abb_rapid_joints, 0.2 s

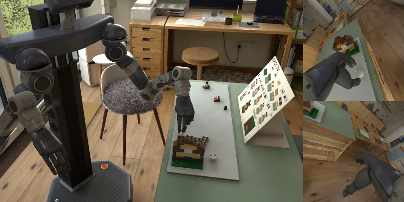R joints 99 47 -62 135 60 -100 11, 335 -329 895, 0 0 -100, 100 1 0, 96, tips 15 -12 123, 21 106 124, 4 106 125, -13 107 122, -28 104 102. L joints 48 36 -43 101 51 -94 -29, 482 207 823, 0 0 -100, -71 71 0, 42, tips 15 -18 124, 24 -75 125, 6 -75 125, -10 -40 66, -21 -38 59. Torso joints 472. Base. Camera 1083 -692 1601, -56 65 -51, 76 65 0
T_ROB_R: MoveAbsJ [98.7,46.9,-62.3,134.7,59.7,-100.1,10.7], vmax, fine, tool0;
T_ROB_R: g_MoveTo 96.0;
T_ROB_R: Set_thumb [15.0,-12.0,123.1];
T_ROB_R: Set_index [21.1,105.6,124.2];
T_ROB_R: Set_middle [4.0,106.3,125.3];
T_ROB_R: Set_ring [-12.5,106.7,121.6];
T_ROB_R: Set_little [-28.1,104.4,102.2];
T_ROB_L: MoveAbsJ [47.6,36.3,-43.4,101.5,51.1,-94.2,-29.1], vmax, fine, tool0;
T_ROB_L: g_MoveTo 42.2;
T_ROB_L: Set_thumb [15.3,-17.9,124.3];
T_ROB_L: Set_index [24.2,-75.3,125.1];
T_ROB_L: Set_middle [6.4,-75.1,125.2];
T_ROB_L: Set_ring [-10.0,-40.5,66.1];
T_ROB_L: Set_little [-21.2,-38.5,59.0];
Set_torso [472.4];
Set_base [0.0,0.0,0.0];

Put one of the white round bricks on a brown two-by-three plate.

T_ROB_L: MoveAbsJ [47.6,36.2,-43.5,101.2,51.0,-94.2,-29.4], vmax, fine, tool0;
T_ROB_L: g_MoveTo 41.7;
T_ROB_L: Set_thumb [15.4,-18.6,124.3];
T_ROB_L: Set_index [24.2,-74.6,125.1];
T_ROB_L: Set_middle [6.3,-75.2,125.1];
T_ROB_L: Set_ring [-10.0,-40.5,66.2];
T_ROB_L: Set_little [-20.9,-38.5,59.1];
Set_base [0.0,0.1,0.0];
